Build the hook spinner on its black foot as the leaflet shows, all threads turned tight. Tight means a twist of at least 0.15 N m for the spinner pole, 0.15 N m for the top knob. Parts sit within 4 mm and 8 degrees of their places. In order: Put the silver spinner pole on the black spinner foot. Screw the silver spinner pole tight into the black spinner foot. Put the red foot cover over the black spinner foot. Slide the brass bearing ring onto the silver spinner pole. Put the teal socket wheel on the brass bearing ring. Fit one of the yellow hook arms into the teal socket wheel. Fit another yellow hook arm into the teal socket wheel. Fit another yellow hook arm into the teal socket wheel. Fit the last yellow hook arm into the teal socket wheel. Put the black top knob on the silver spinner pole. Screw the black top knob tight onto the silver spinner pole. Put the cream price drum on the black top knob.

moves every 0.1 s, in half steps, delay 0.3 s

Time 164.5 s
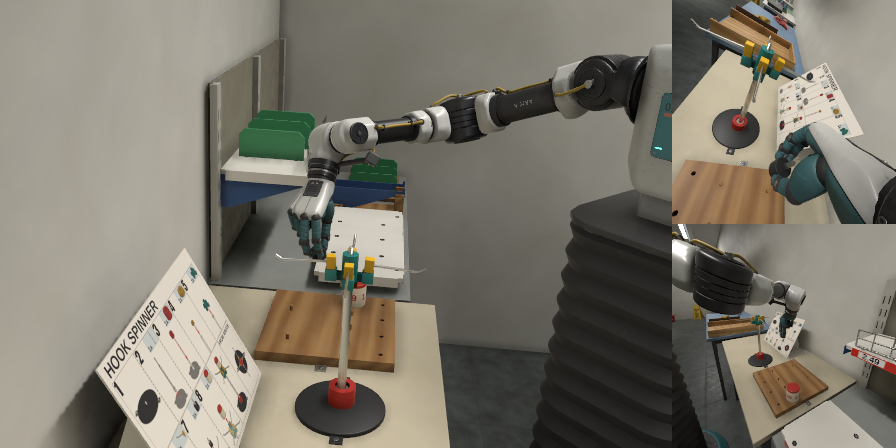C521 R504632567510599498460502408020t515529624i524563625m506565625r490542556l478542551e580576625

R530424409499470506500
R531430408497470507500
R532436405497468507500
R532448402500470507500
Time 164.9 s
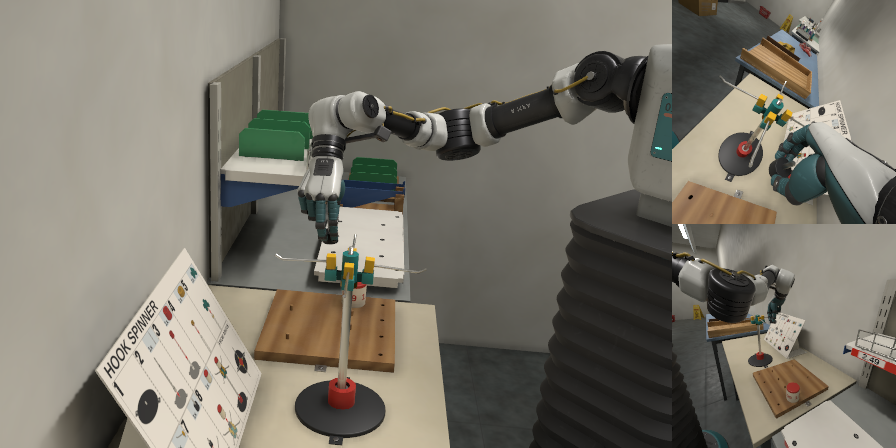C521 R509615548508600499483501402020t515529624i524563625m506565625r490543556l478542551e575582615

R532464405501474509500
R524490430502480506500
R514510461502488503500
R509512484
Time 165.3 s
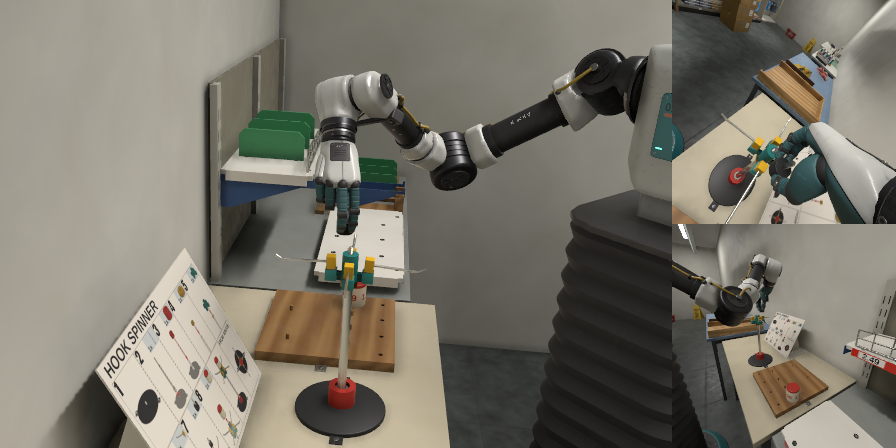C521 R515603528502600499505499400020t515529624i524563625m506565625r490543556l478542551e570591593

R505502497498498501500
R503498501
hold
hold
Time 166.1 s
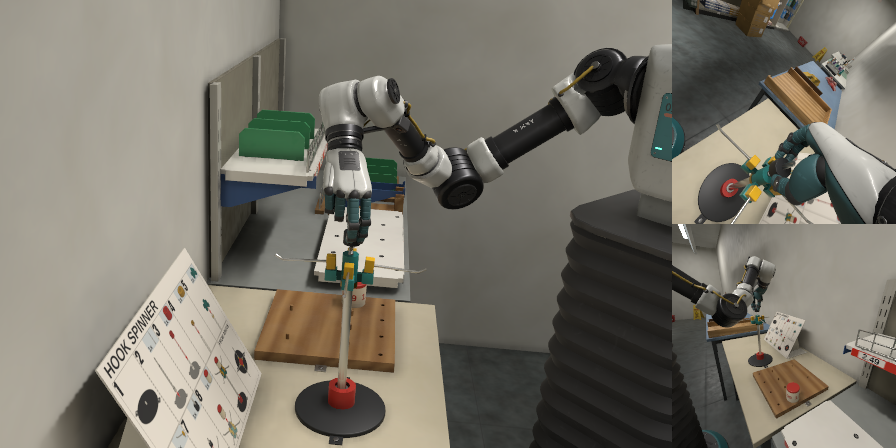C521 R518605520500600500513500401020t515529624i524563625m506565625r490543556l478542551e570596579

hold
hold
R504496502497500499500
R505500507494500499500
R504502509493500497500
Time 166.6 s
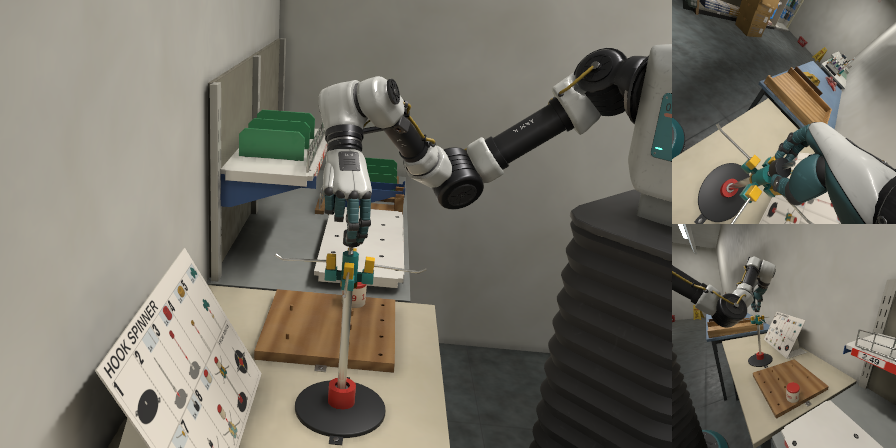C521 R518605520500600500513500401020t515529624i524563625m506565625r490543556l478542551e570596580

R503502505
R503502501
hold
R503502498
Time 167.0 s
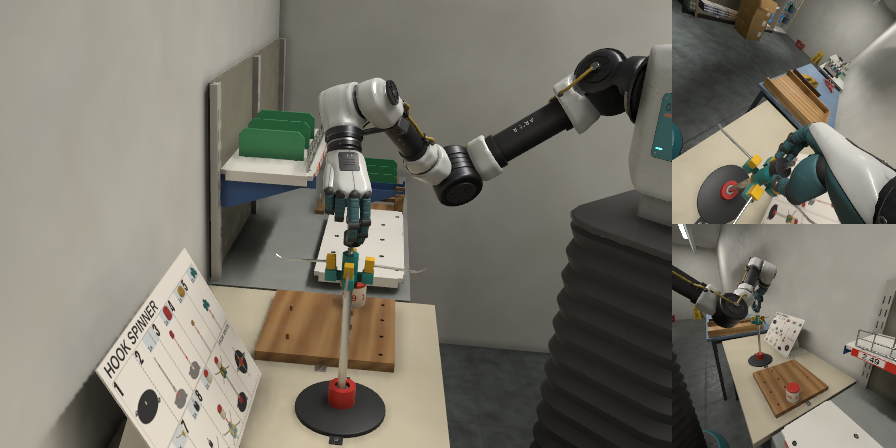C521 R518606521501600497513497401020t515529624i524563625m506565625r490543556l478542551e570596584

R503504498
R503506501
R503496501
hold
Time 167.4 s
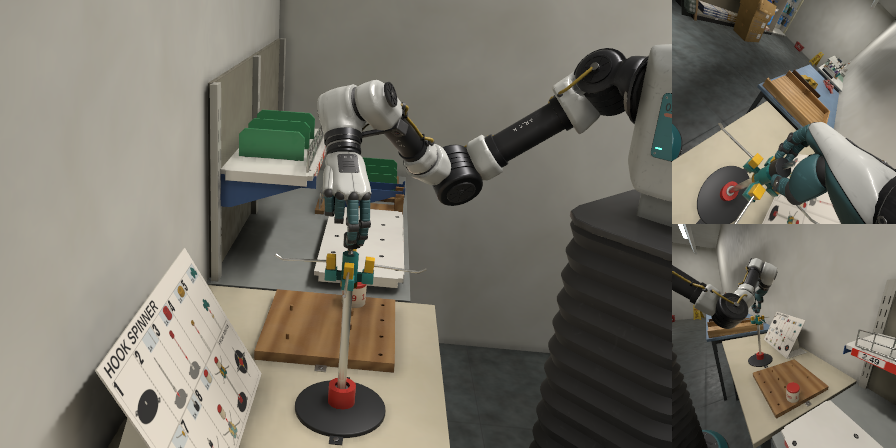C521 R518607521501600496513496401020t515529624i524563625m506565625r490543556l478542551e571596584

hold
hold
hold
hold
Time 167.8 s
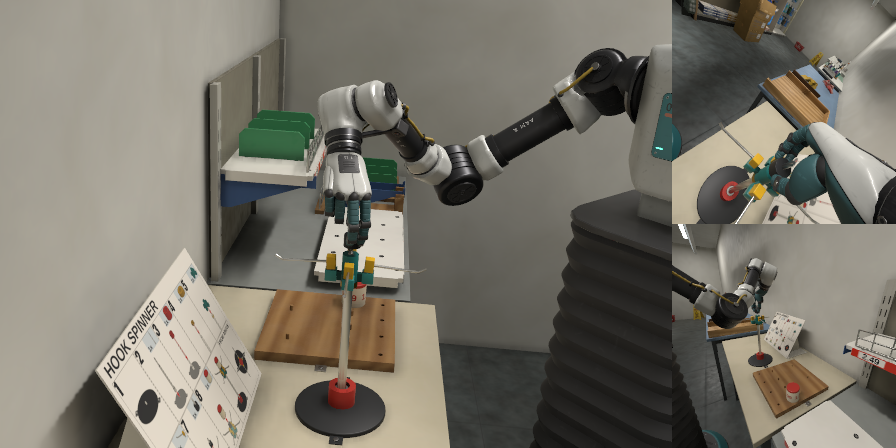C521 R518607521501600496513496401020t515529624i524562625m506564625r490543556l478542551e571596584

hold
R502496496502500499500
R501496494503500498500
hold
R503498498
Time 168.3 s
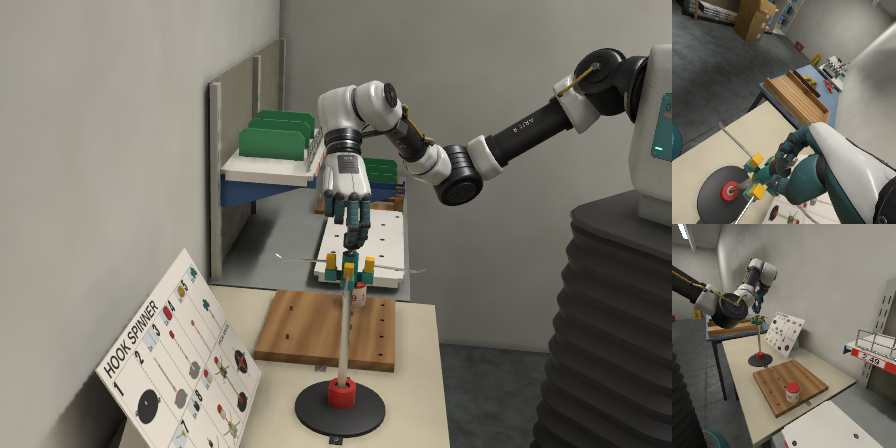C521 R518607521501600496513496401020t515529624i524562625m506564625r490543556l478542551e571596584

R504502499
R503504501
R503506501
R504506499
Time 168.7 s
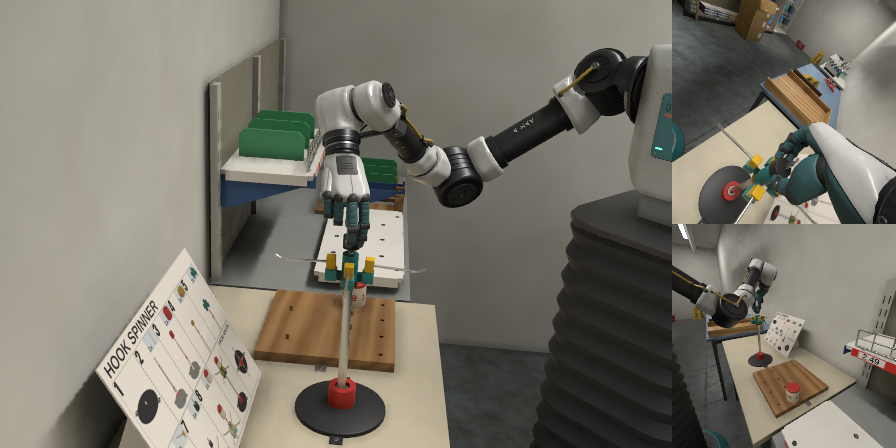C521 R518607521502600498513497401020t515529624i524562625m506564625r490543556l478542551e570596582

hold
hold
R503496501
hold
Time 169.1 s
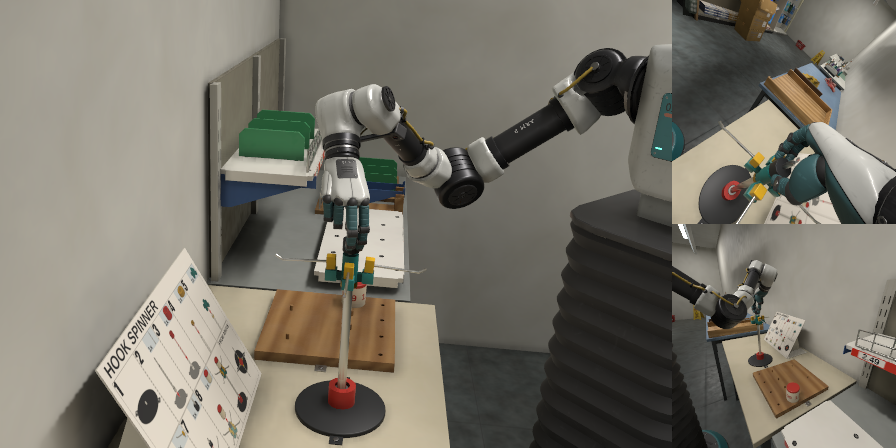C521 R518609521502600498513497401020t515529624i524562625m506564625r490543556l478542551e571597582

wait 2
Rt504526490i497485494m500486494
hold
R503496498500504500500t504530488i497483493m500484493
R504496499500512500500t504531487
R504496499500536500500
R504498499500572500500t505532487i497483494
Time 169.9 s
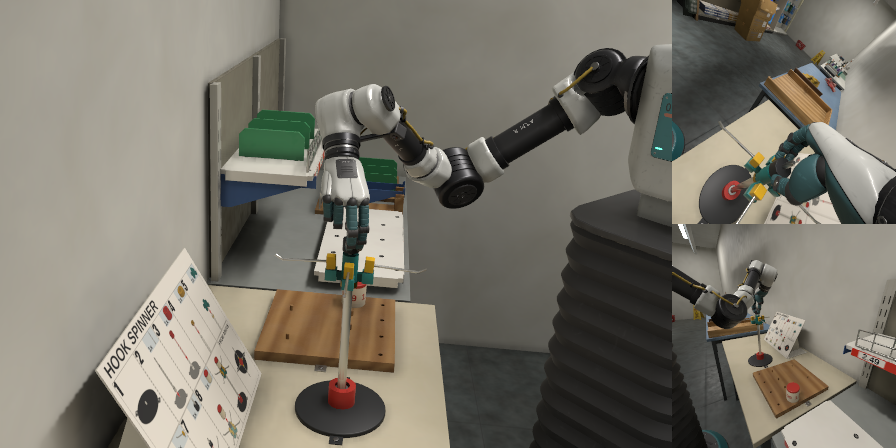C521 R518609521502600498513497401020t515529624i524562625m506564625r490543556l478542551e571597582

R504498499500594500500
R504498499499598503500
R505498497501596502500
R503498498500590500500
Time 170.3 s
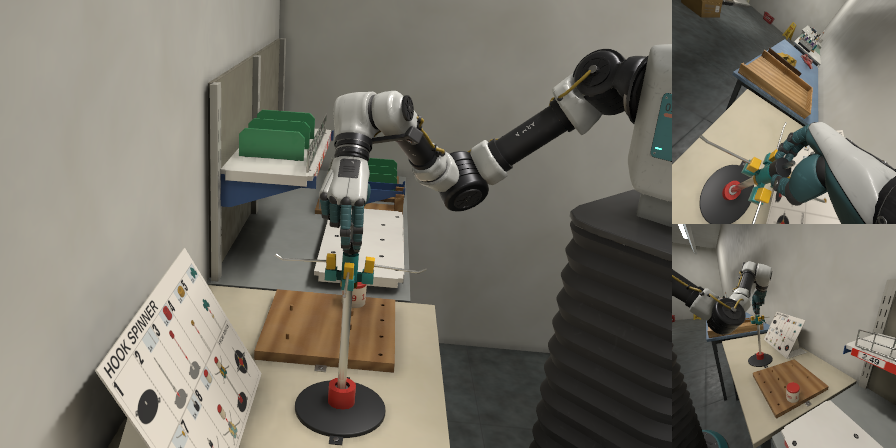C521 R518609521502600497475498403019t515529624i524562625m507565625r490543556l478542551e574600587

R503498498500588500500
R504498499502588499500
R504498499502588499500
R503498498503594501500
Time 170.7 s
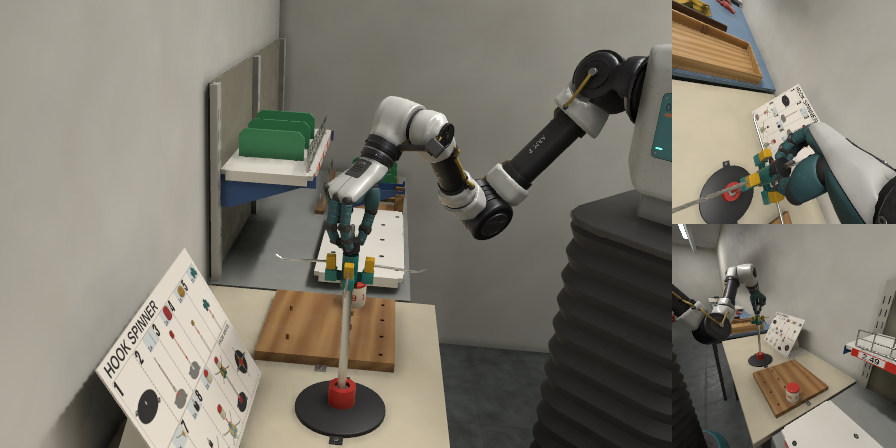C521 R518609521499600496419497441019t515529624i524562625m507565625r490543556l478542551e585611576

R504498499504600499500
R506498498503604498500
R503498498502604499500
R504496499503572501500
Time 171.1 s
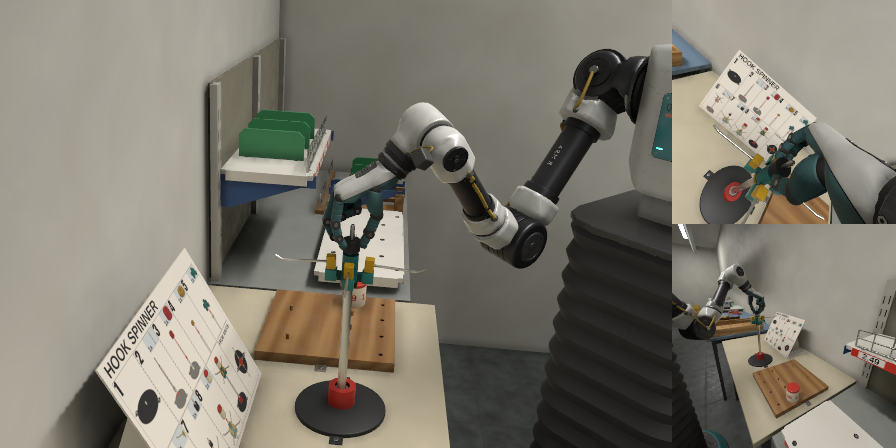C521 R517609520497600497400497505019t516529624i524563625m507565625r490543556l478542551e595615551

R506496498503530501500
hold
hold
R506496498499496498500t504527490i497484494m499486494
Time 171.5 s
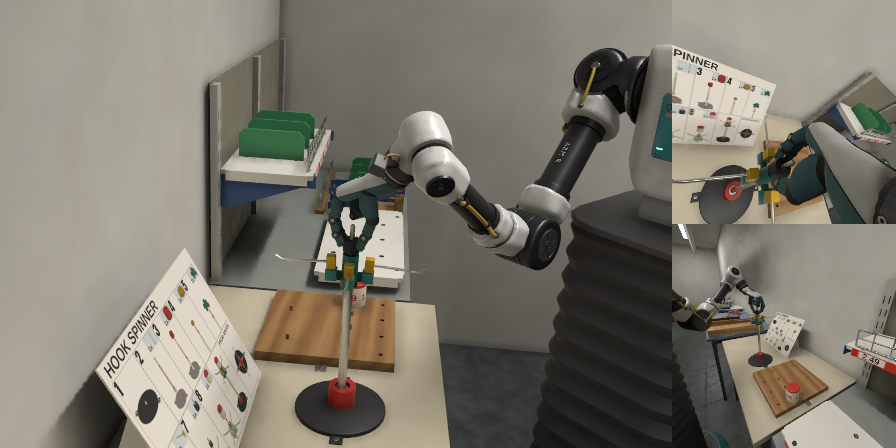C521 R517609520496600500420497560019t516529624i524563625m507565625r490543556l478542551e596609535

R506498498499486498500t501512497i499493498m500494498
R504498499502450499500t500499500i500501500m500501500
R504498499502414499500t499497500i500503500m500503500
R504498499502398499500t499496500i500504500m500504500
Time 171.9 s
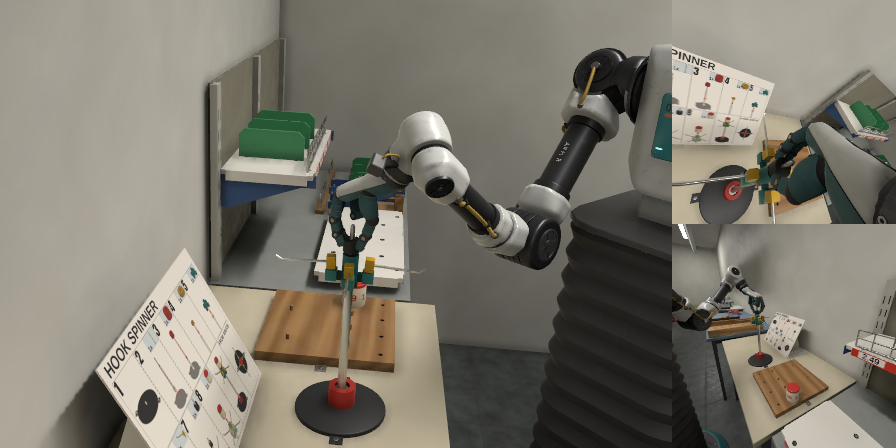C521 R517609520497600500420497560020t516529624i524563625m507565625r490543556l478542551e596609534

R503498501500396500500t499496500i499505500m500505500r500498504l500499503
R502496499500402500500t499497500i499504499r500499504
R503494498500406500500t499499500i499502500m500501500r500498507l501498506
R503494498502408499500r500500504l500499503
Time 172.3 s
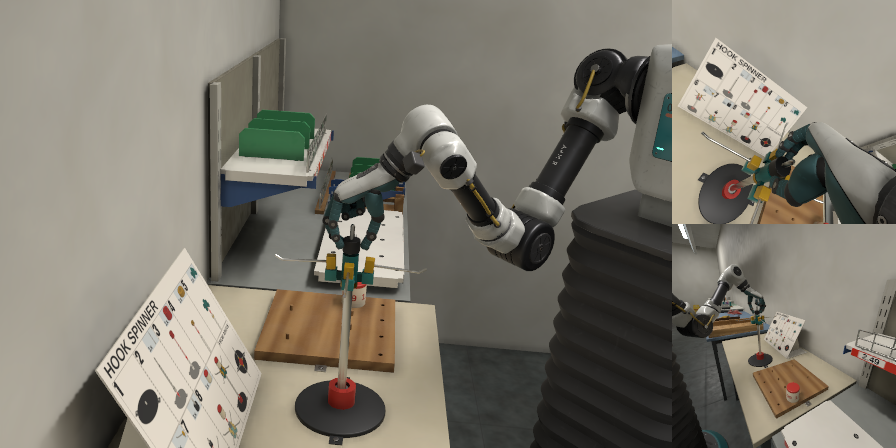C521 R518609520498600499400498503028t516525624i524568626m507569625r490543556l478542551e596614544

R504496499502408499500m500499500r500500504l500500503
R503496498499406498500r500500502l500500502
R503496498499402498500r500500502
R504494499500402500500
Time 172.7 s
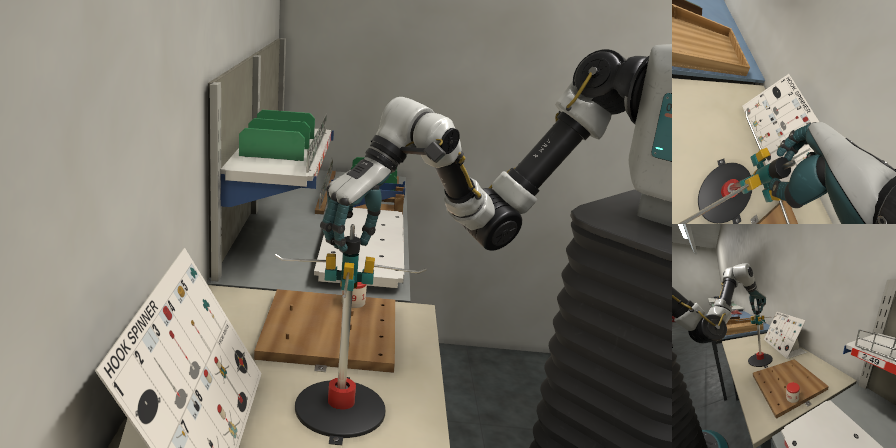C521 R518609521499600500421499439032t515524624i523570626m507571625r490541562l478540556e587613568

R502494499500400500500r500500501l501500501
R501494497500398500500r500499501
R501494497500400500500
R502494499497432499500r500499501l500499501
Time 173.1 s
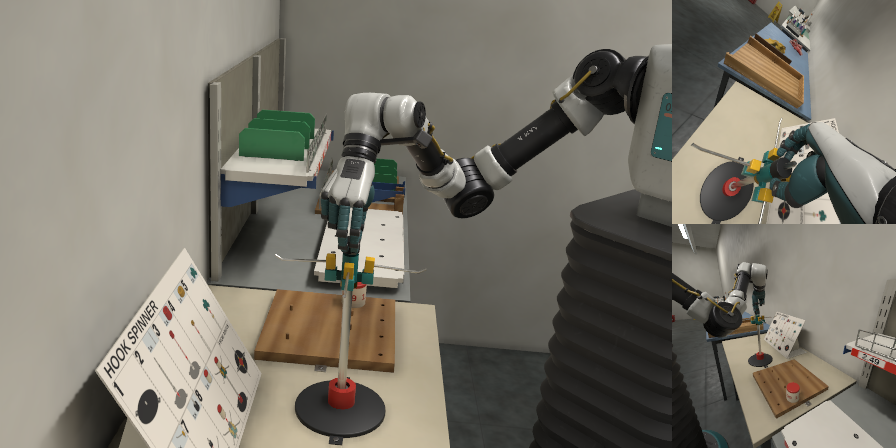C521 R518609521500600501480501402032t515524624i523570626m507570625r490541565l478540558e577603584

R503496498497472499500
R504496502
hold
Rt500503500i500496500m500496500
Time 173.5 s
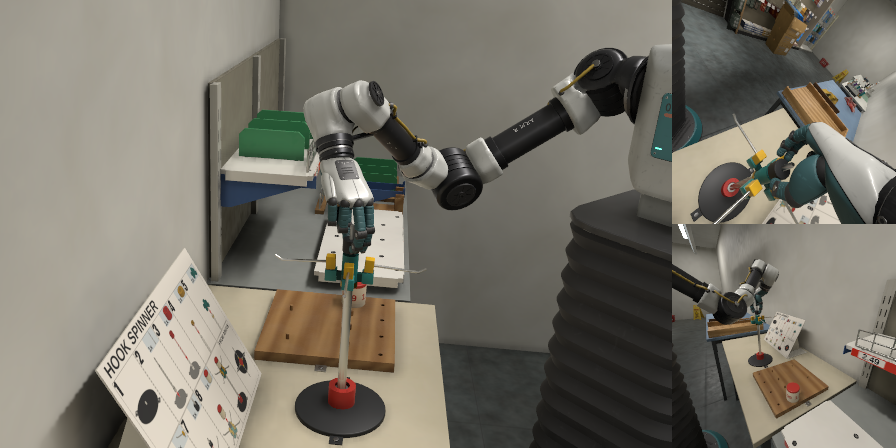C521 R518609520500600500538500407032t515524624i523570626m507570625r490540566l479539559e568595575

Rt500504500i500494500m500495500
R502496499503504501500t500504500i500494500m500495500
R503496501503510501500t500499500i500494500m500495500
R503496501500518500500i500494500m500499500
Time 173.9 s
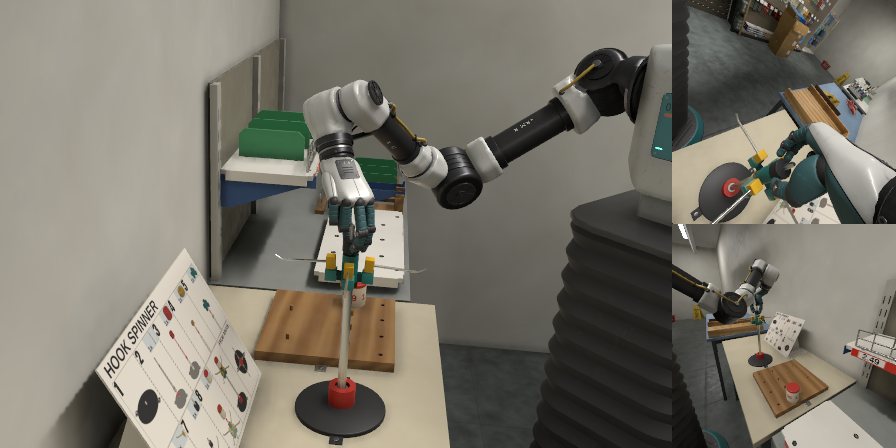C521 R518609521500600499538499407028t515525624i523568626m507568625r490540566l478539560e568595575

R503496501500546500500t500505499i500497499m499498499
R504498502501578502500t502519495i499493497m499493497r500501498l501501498
R503498501501594502500t503530490i498487494m499486494r500500497
R503496501500598500500t504532488i497483493m499483492l501501497
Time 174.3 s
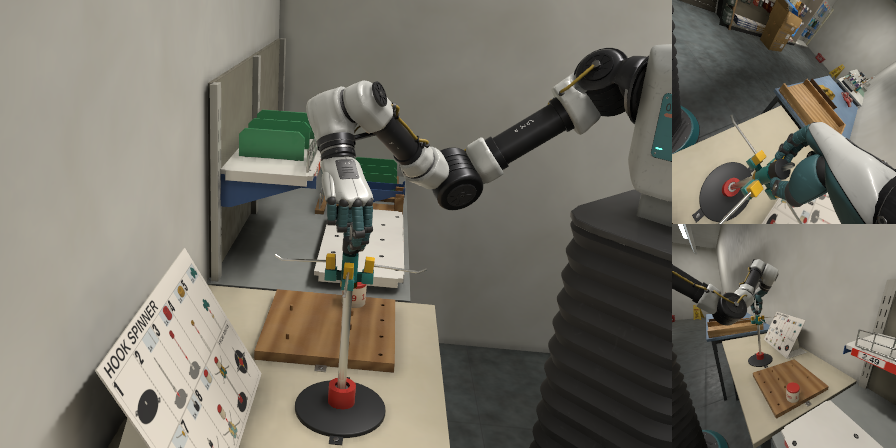C521 R518609521500600500527500404025t515524624i524562626m507565626r490540566l478539560e569596576

R502496499500600500500t503530488m499481492r500500497
R502496499500598500500i497483494r500500497l500500498
R500494500501594502500r500500497l500500498
R501494502503590501500t502524491i498486495m500485494r500500497l500500498
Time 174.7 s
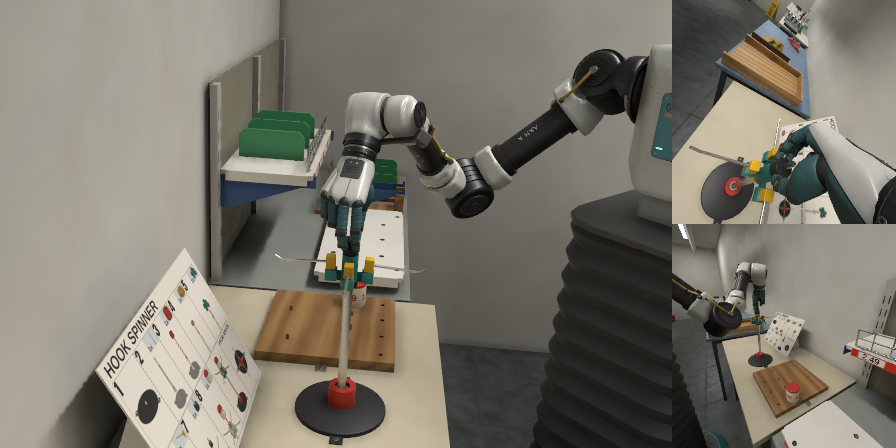C521 R518609521501600500459501409019t515530624i524562625m506566625r490540563l479540557e577603584

R501496502503590501500t501520493i498488496m500487495l500501498
R502496503503590501500r500501497l500501498
R502494503503574501500t501524491i497487495m499485494l500501498
R502494503503550501500t502527490i497485495m499484493r500501498l500501498
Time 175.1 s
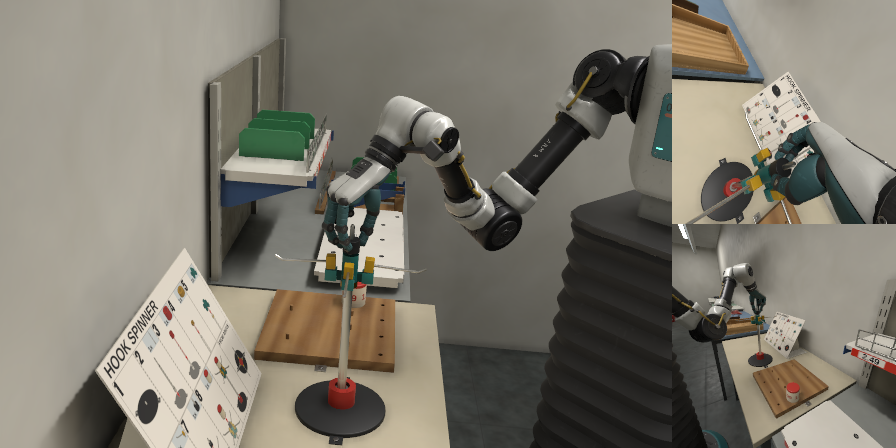C521 R518609520501600499411500455019t516529624i524562625m506565625r490540560l479540554e587613567

R503494505503536501500t502530488i497483494m499482492l500501498
R505494504503534501500m500482492r500501499
R505494504502534499500
R505494504502534499500r499501499
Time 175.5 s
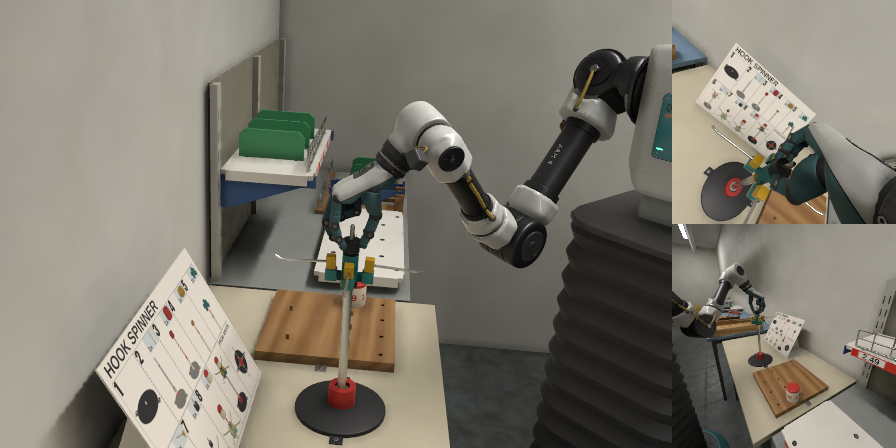C521 R517609520501600499400501502019t516529624i524562625m505565625r490541557l478541552e594613548

R505496504502556499500
R505496504500580500500
R504494502500564500500
R505494504502528499500
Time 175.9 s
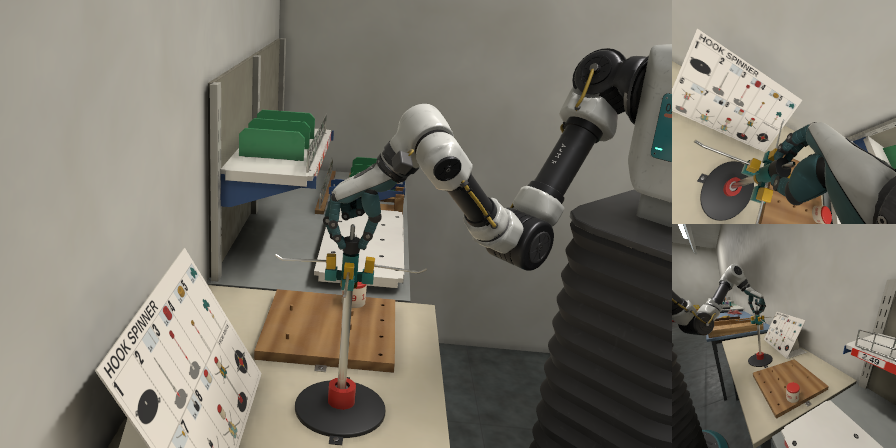C521 R517609520501600500404501529019t516529624i525561625m507565625r490542556l478542551e595612541

R505494504502506499500
hold
R506496501500500500500
hold
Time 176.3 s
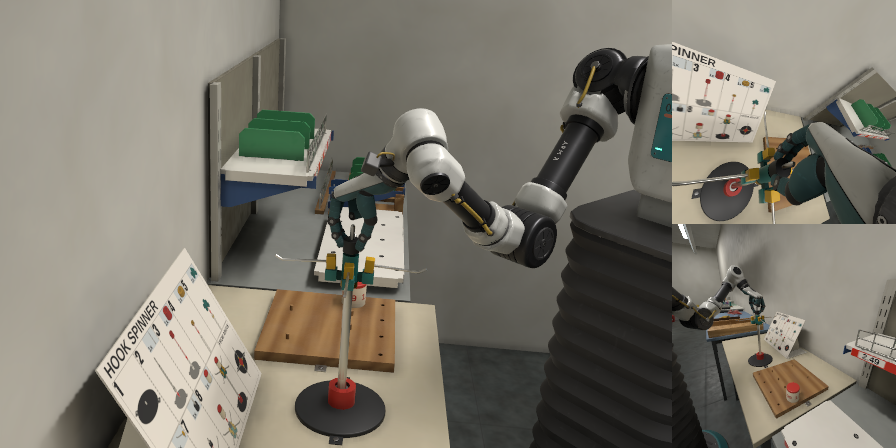C521 R517609520500600500421500561019t516529624i525561625m507565625r490542556l478542551e594608535

hold
hold
Rt501529489i496485494m499483493r500501500
R504496502500494500500t500514496i498493498m499492497
R505494504501484497500t500499500i501500500m499500500r500499500
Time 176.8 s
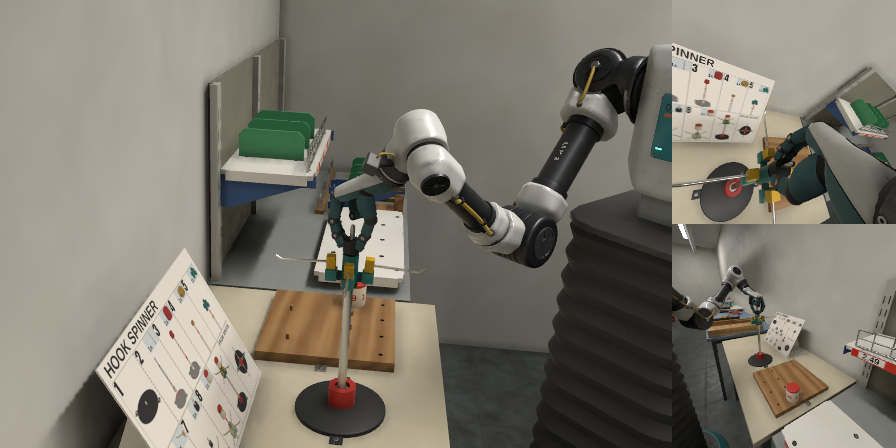C521 R517609520500600500421500562019t516529624i525561625m507565625r490542556l478542551e594608534

R505496504501450497500t500498500i501502500m500502500r500499500
R504496502502414499500t499496500i500503500m500504500
R504496502500396500500t499495500i500507500m500505500r500499502l500499502
R503496501498396501500t499496500i499506499r500499504l500499503
R502498499498398501500t499499500i498505499m500501500l501498506
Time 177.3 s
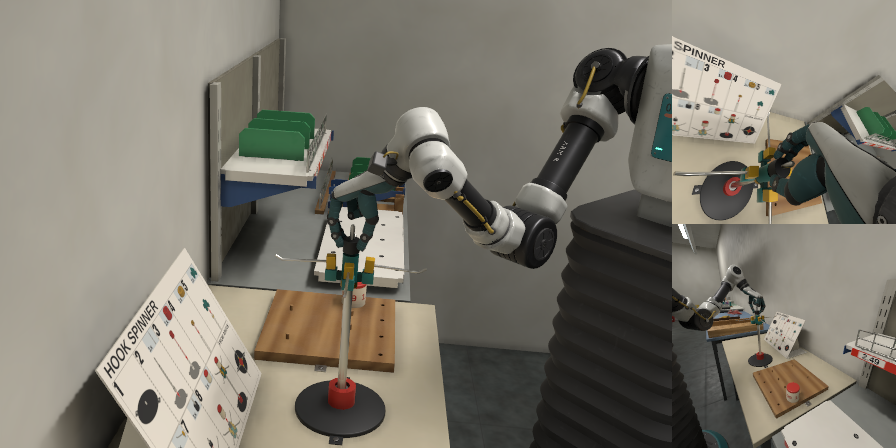C521 R517609520501600500413501549023t517527624i526564626m506567626r490542556l478542551e595609537

R502498499500402500500i498501499r500499506l501499504
R502496499500404500500i499499500l500500503
R504496499500406500500r500500504l500500502
R504496499500404500500r500500502
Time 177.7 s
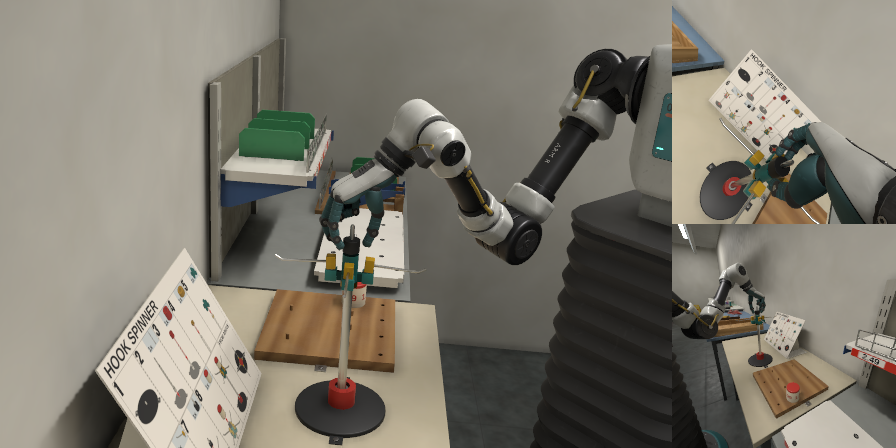C521 R518609521501600500403501477033t515523624i525571625m506571626r490541560l478540554e592614555

R504496499497402499500r500500502
R504494499497400499500l501500501
R503494501497400499500
R503494501499398498500
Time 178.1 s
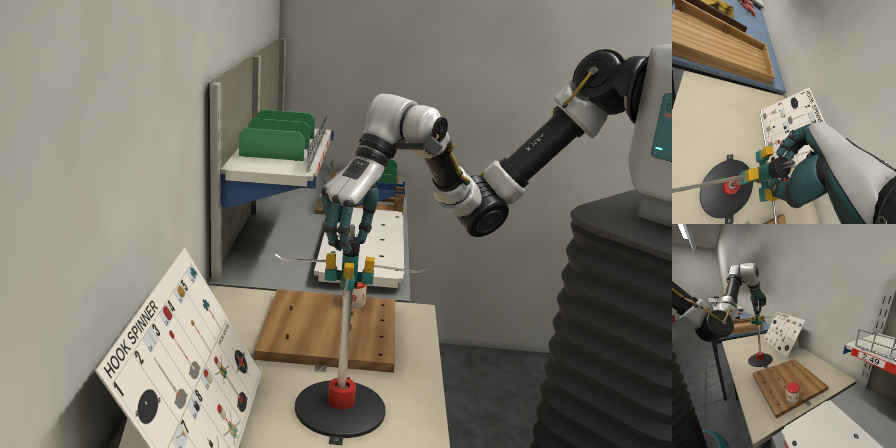C521 R517609521500600502440502420032t515524624i524570625m506571626r490540565l478540558e581608578

R502496499499402498500l500499501
R503496498497434499500
R503494498498474501500
hold
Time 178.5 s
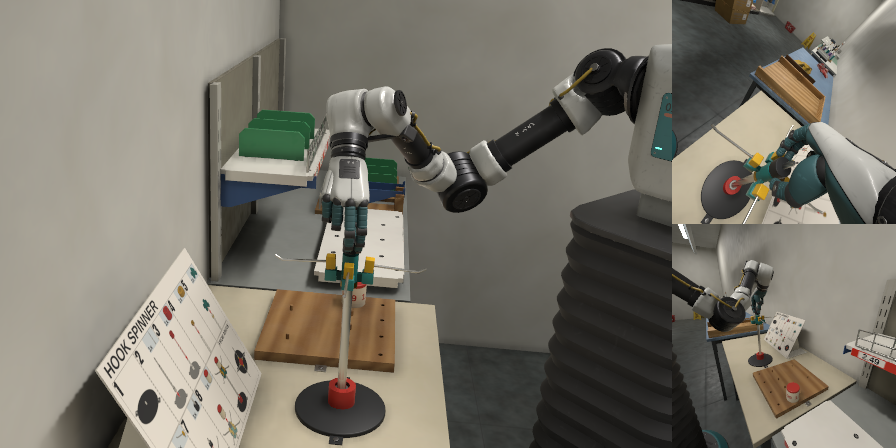C521 R518609521500600501509501400032t515524624i524570625m506571626r490540566l479540559e571598580

hold
hold
hold
R502498499
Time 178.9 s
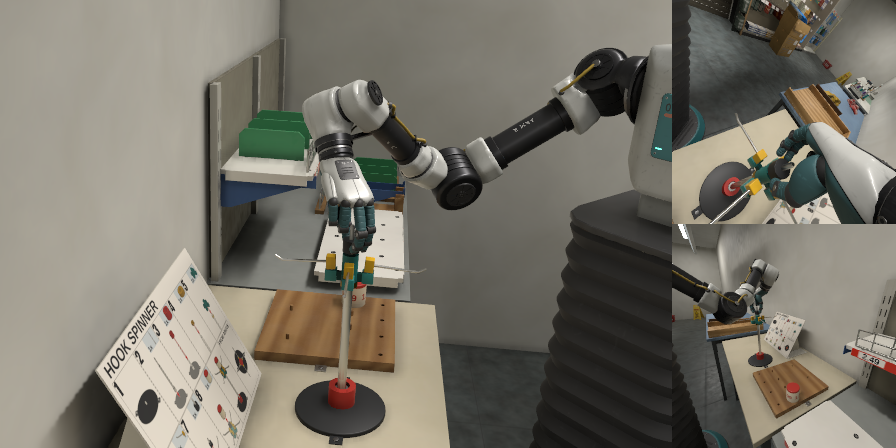C521 R518609521500600500538501408032t515524624i524570625m506571626r490540566l479539559e568595575

hold
R503498501
hold
hold
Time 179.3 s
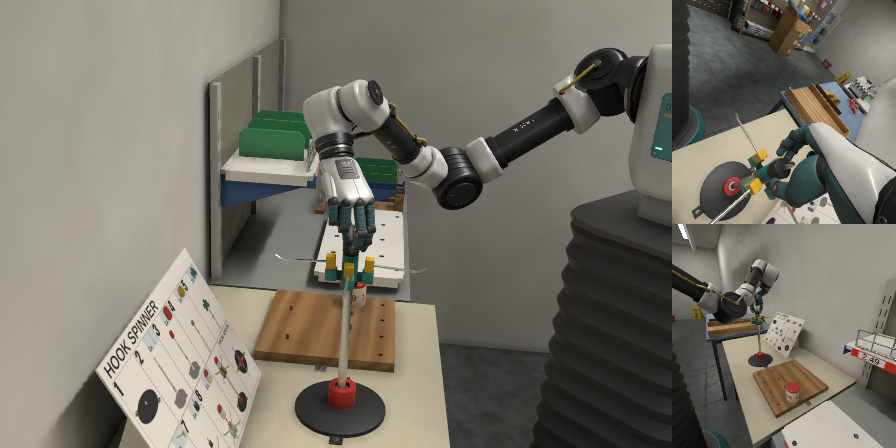C521 R518609521500600500538501408032t515524624i524570625m506571626r490540566l479539559e568595574

hold
R504496499500502500500t500504500i500496500m500494499
R503496498499506498500
R503496498499510498500t500504500i500496500m500494500
R504496499500520500500t500499500i500496500m499500500
R503496501501552502500i500496500m500501500
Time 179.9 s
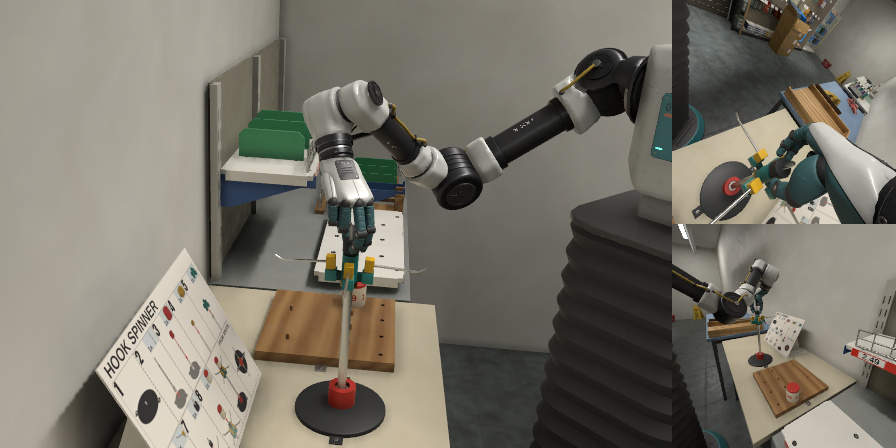C521 R518609521500600500537500407030t515524624i524569625m507569626r490540566l479539559e568595575

R503496501501582502500i500496500
R504496499500596500500t501505499i499498499m500497499
R503498501500598500500t501517496i498493498m500491497r500501498l500501498
R502498499500598500500t503528490i497488495m499485494r500500497l501500497
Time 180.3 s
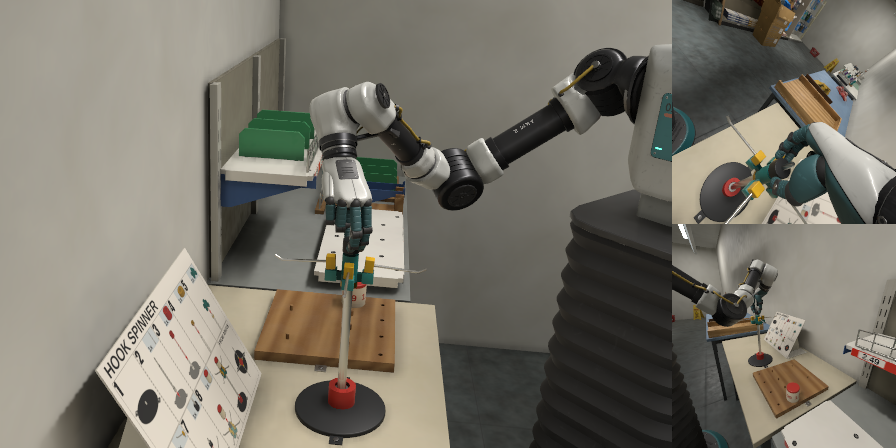C521 R517609521500600501518500402025t515525624i524564625m506567625r490540566l479539559e570597579

R501498497500598500500t503531488i497484494m499482492l501501497
R500496500501594502500m499482492r500500497l501501498
R500496500501592502500i498484494r500500497l501500498
R500496500501590502500t502526490i498486495m500484494l500500498
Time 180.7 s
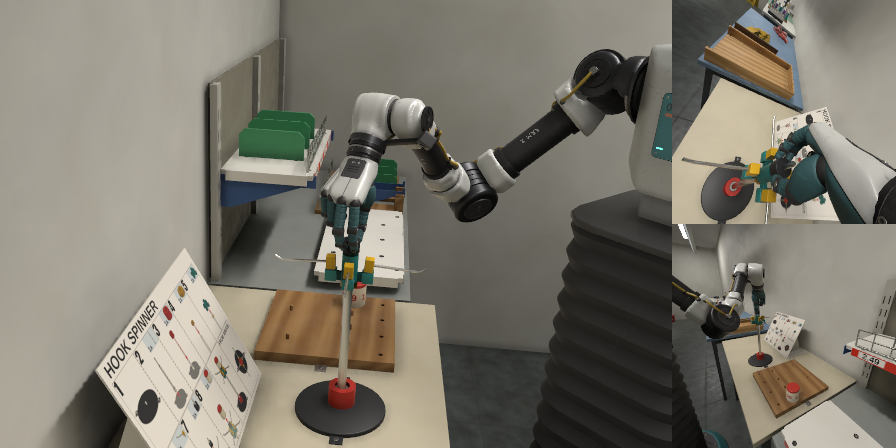C521 R518609521501600500449500414021t515529624i524563625m506567625r490540564l479539558e580606582

R501496502503592501500t501522492i498489496m500486495r500500497l500500498
R501496502503596501500t501525491i497487496m500485494l500500498
R502496503503600501500t501524491i497488496m499485494r500501497l500501498
R502496503503602501500t501525491i497487496m499484494l500501498
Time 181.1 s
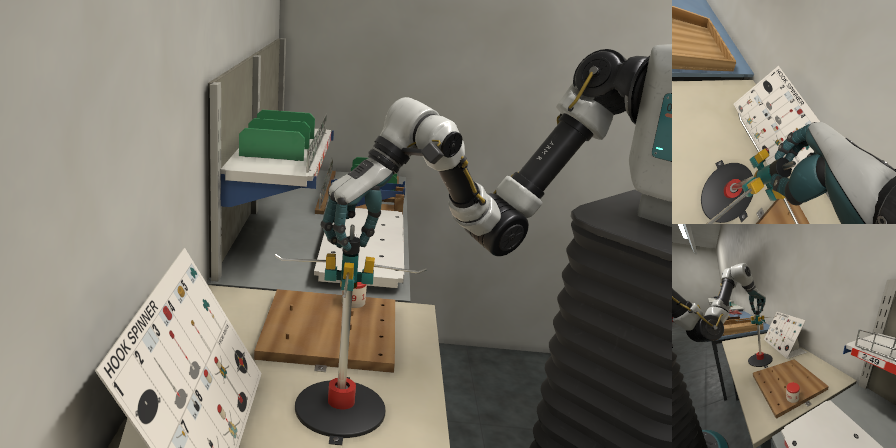C521 R518609520500600498406500466020t516529624i525562625m506566625r490540561l479540555e590614560

R502496503502594499500t501520493i498489496m499487495r500501498l500501498
R505496504502560499500t501524491i498488495m500485494r500501498
Rt501527490i497486495m500484494l500501499
Rt502530488i497485495m499482493r499501499
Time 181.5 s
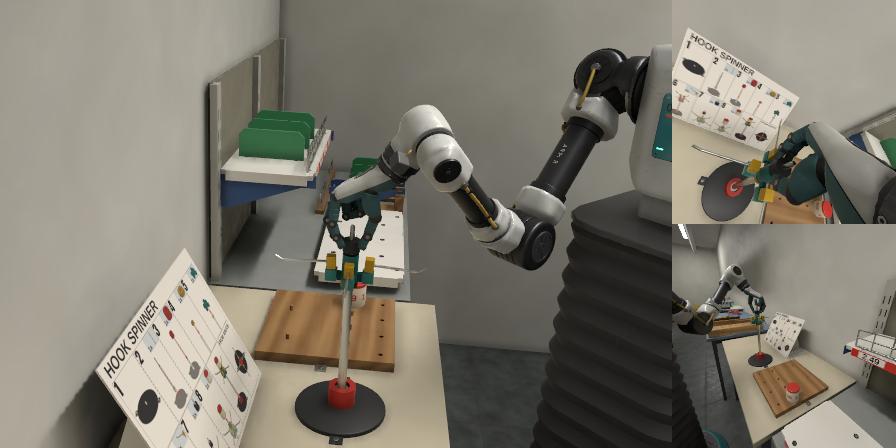C521 R517609520500600499407500538020t516529624i524562625m506567625r490541558l479541552e595611539

Rr499502499
R504496499500500500500i497484494
Rt501529488
hold
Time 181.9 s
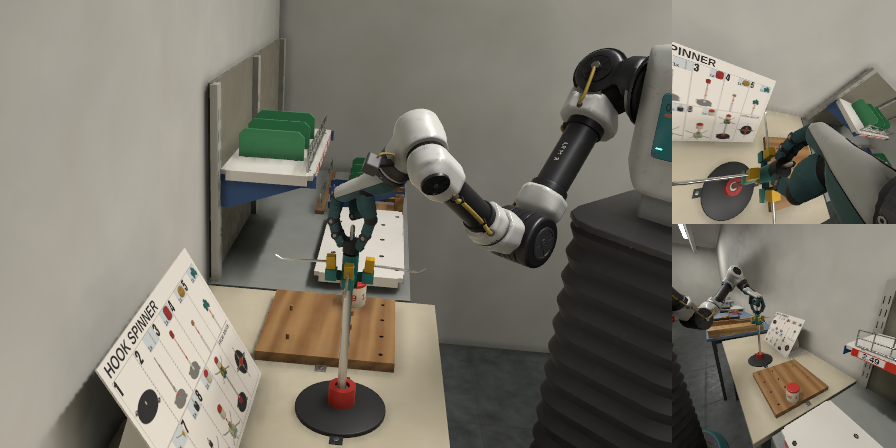C521 R517609520500600499421500561020t516529624i524563625m506567625r490542556l478542551e594608535

hold
R504496499500500500500
hold
hold
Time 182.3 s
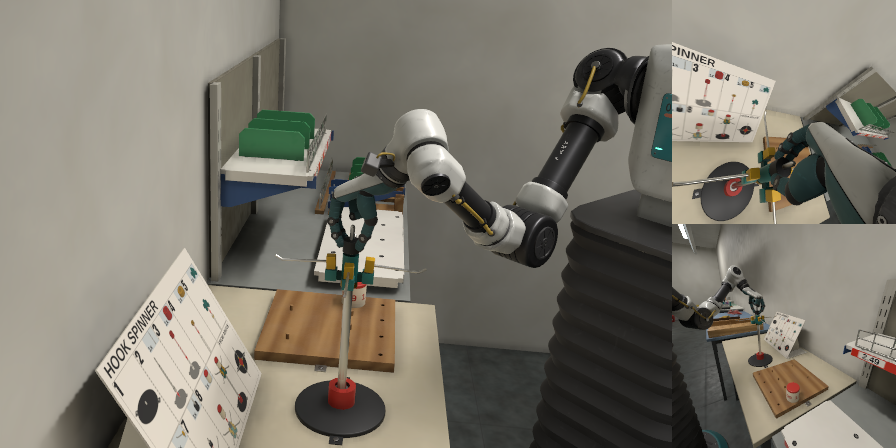C521 R517609520500600499421500562019t516530624i525562625m505566625r490543556l478542551e594608534

hold
Rt500527489i497485494
R504496502500494500500t500514496i498493498m501492497
R503496505500482500500t500499500i500501500m500500501
R505496504500448500500t500498500i500502500m500502500
R505496504500414500500t499496500i500504500m499504500
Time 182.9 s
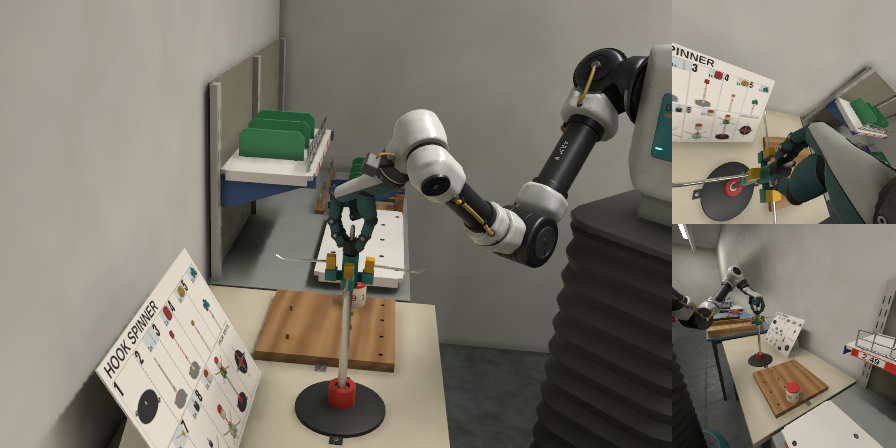C521 R517609520500600500422500562019t515530624i525562625m505566626r490543556l478542551e594608534

R502498503500396500500
R502496503500394500500i500502500
R503496501500398500500
R503494498498402501500
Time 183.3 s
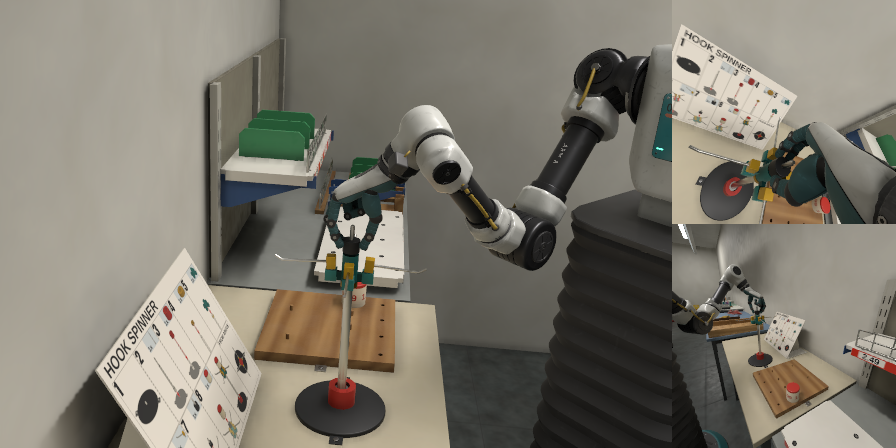C521 R518609520500600500403500522027t516526624i525567625m505569626r490543556l478542551e596611540

R503494498498404501500m500499500
R506494498498406501500t500499500i500501500m501499500r500498504l500499503
R506496498498404501500i499501500r500499504
R504496499497402499500m501500499r501497504l501498506
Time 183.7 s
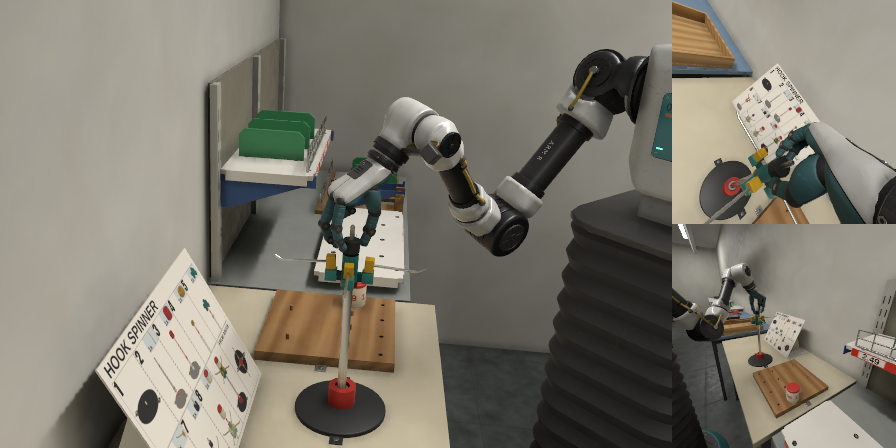C521 R517609521501600500412501452029t516525624i525568625m504571626r490543556l478542551e589613562

R503494498497402499500i499501500m501500499r500499505l500499503
R503494498497398499500r500500504l500500503
R502494499497398499500m501500500r500500504l500500502
R502494499498402501500
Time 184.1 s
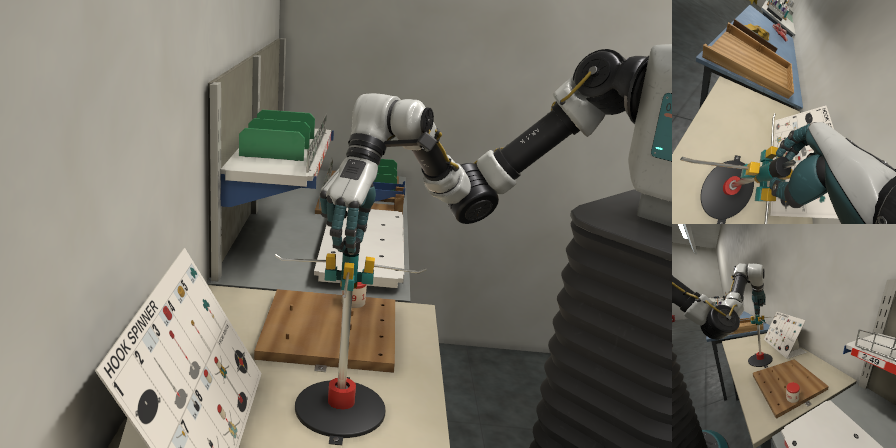C521 R518609521501600501464501407030t515524624i524569625m505570625r490541560l478540555e579605583

R503494498498434501500r500500502
Rl501500501
R504496502500496500500r500500501
hold
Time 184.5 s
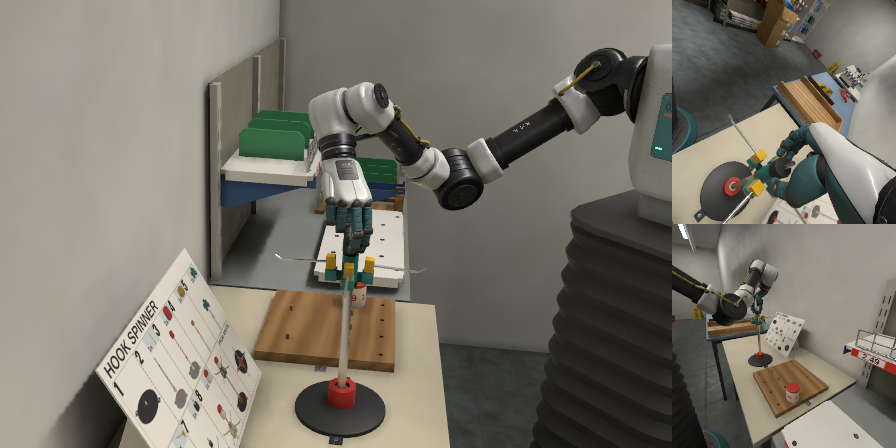C521 R518609521500600500534500406031t515524624i524570625m506570625r490540565l478540558e569596577

Rt500503500i500495500m500496500l500499501
R502496499500504500500t500504500
R503496498500506500500i500495500m500495500
R504496499500510500500t499500500i500495500m500498500
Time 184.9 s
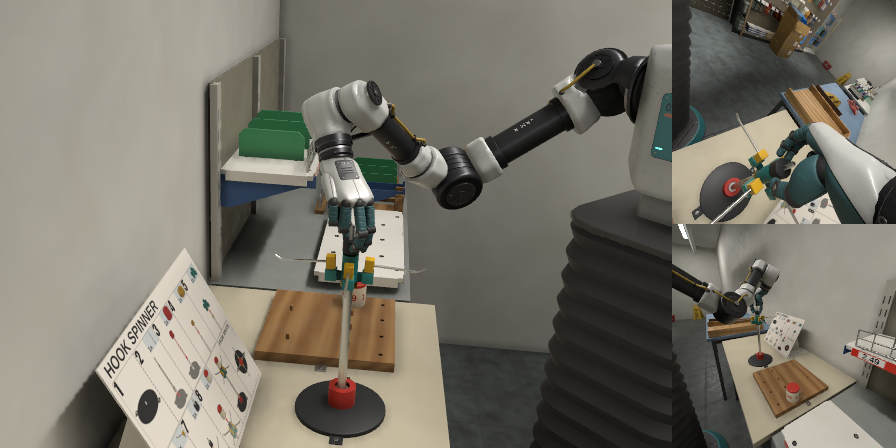C521 R518609521500600500539500408031t515524624i524570625m506570625r490540566l479540559e568595575

R503496501500518500500t499498500i500495500m500501500
R503496501501548502500t499500500i500499500m500499500
R503498501501580502500t501512498i499495498m499494498r500500499l501500499
R503498501500596500500t502523494i498489496m499488496r500500497l501500497
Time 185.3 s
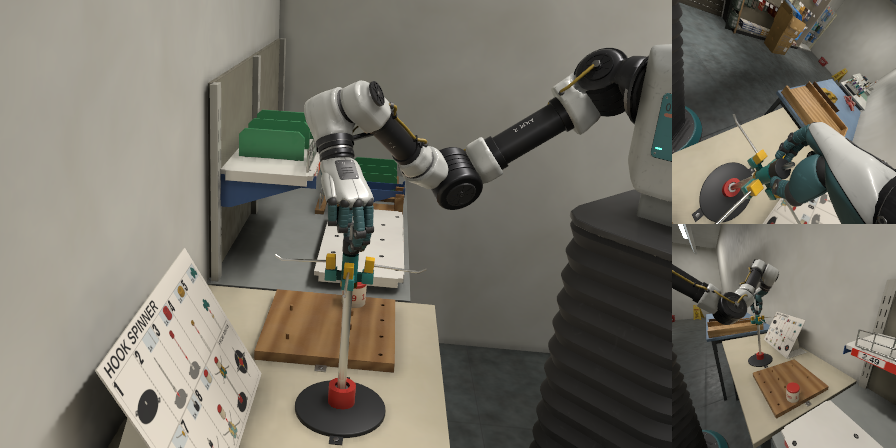C521 R518609521501600500533500406025t515525624i524564626m507566625r490540566l478539559e569595576

R503496501500598500500t504532488i497484494m499483493
R502496499500600500500i497483493m499482492r500500497l501500497
R502496499501598502500t503530488i497482493m499481492r500500497l501500498
R500496500501594502500l501501498
